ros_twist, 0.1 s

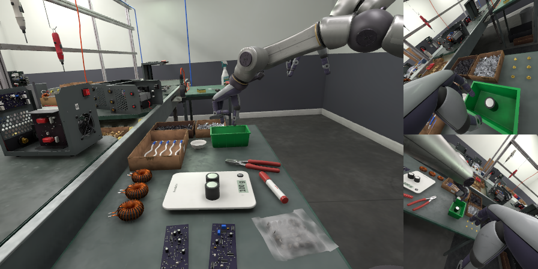R 533 0 265, 0 0 -100, 95 31 0, 106, tips 16 -12 136, 28 115 137, 6 116 138, -18 116 134. L 774 192 106, -1 0 -100, -99 17 1, 21, tips 17 -21 137, 25 -81 138, 6 -36 99, -11 -30 88. Camera 394 938 339, 53 -79 -32, -84 -54 -6

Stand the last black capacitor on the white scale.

right_twist: {linear: {x: 0.000, y: 0.001, z: 0.000}, angular: {x: 0.00, y: 0.00, z: 0.00}}
right_gripper: {position: 0.106}
right_thumb: {thumb_x: 0.000, thumb_y: 0.000, thumb_z: 0.000}
right_index: {index_x: 0.000, index_y: 0.000, index_z: 0.000}
right_middle: {middle_x: 0.000, middle_y: 0.000, middle_z: 0.000}
right_ring: {ring_x: 0.000, ring_y: 0.000, ring_z: 0.000}
left_twist: {linear: {x: 0.025, y: -0.076, z: -0.053}, angular: {x: 0.03, y: 0.01, z: -0.03}}
left_gripper: {position: 0.021}
left_thumb: {thumb_x: 0.000, thumb_y: 0.000, thumb_z: 0.000}
left_index: {index_x: 0.000, index_y: 0.000, index_z: 0.000}
left_middle: {middle_x: 0.000, middle_y: 0.000, middle_z: 0.000}
left_ring: {ring_x: 0.000, ring_y: 0.000, ring_z: 0.000}
